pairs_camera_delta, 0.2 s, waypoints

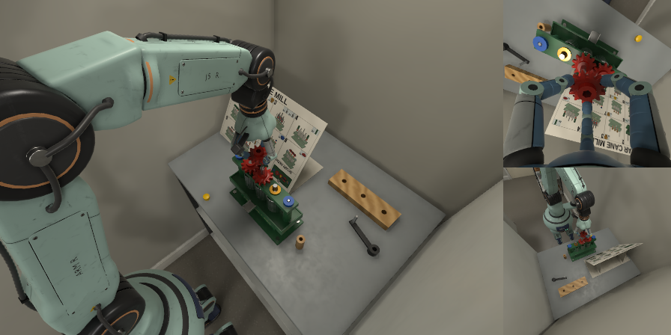R 18 -38 664, 9 58 81, -58 -63 52, 45, tips 0 -30 146, 26 16 145, -27 15 146. Base. Camera 1659, -7 -57 -82

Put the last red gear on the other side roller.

position x=+25 y=+23 z=-25 rotation rx=-0.3 ry=-0.7 rz=-1.5 grip=-15 thumb thumb_x=+0 thumb_y=+13 thumb_z=-4 index index_x=-16 index_y=-9 index_z=-6 middle middle_x=+16 middle_y=-9 middle_z=-6 | base forward=+0 left=+0 turn_left=+0.0
